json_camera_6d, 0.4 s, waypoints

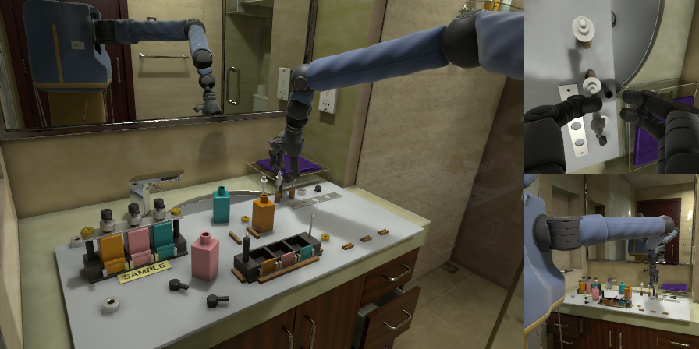R 73 2 1218, -17 81 56, -42 -58 70, 27, tips 0 -26 159, 15 24 160, -15 24 160. Base. Camera 1348, 6 -93 -37
{"arm": {"position": [0.073, 0.002, 1.218], "rotation": [-0.892, 0.116, -0.438, -0.420, -0.576, 0.702], "gripper": 0.027, "thumb": [0.000, -0.026, 0.159], "index": [0.015, 0.024, 0.160], "middle": [-0.015, 0.024, 0.160]}, "base": [0.000, 0.000, 0.000]}

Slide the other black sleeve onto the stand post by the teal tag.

{"arm": {"position": [0.072, 0.005, 1.218], "rotation": [-0.893, 0.117, -0.435, -0.416, -0.583, 0.697], "gripper": 0.027, "thumb": [0.000, -0.025, 0.159], "index": [0.015, 0.024, 0.160], "middle": [-0.015, 0.024, 0.160]}, "base": [0.000, 0.000, 0.000]}
